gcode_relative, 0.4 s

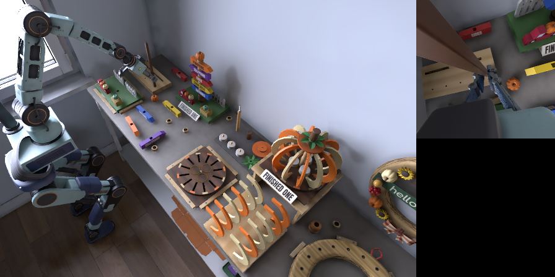R 613 32 87, 54 0 -84, -1 -100 -1, 11. Base. Camera 90 -1091 1053, 39 49 -78, 77 -64 -1

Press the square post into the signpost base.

G91 G1 X-30.5 Y13.8 Z48.3 A-2.9 B-0.2 C-0.9 S0.0
